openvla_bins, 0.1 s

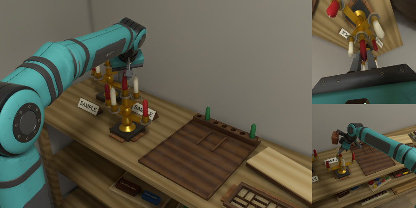R -117 -101 1222, -16 52 84, -93 20 -30, 17. Camera 782, -2 -86 -51

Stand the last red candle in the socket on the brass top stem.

128 128 128 129 128 127 94
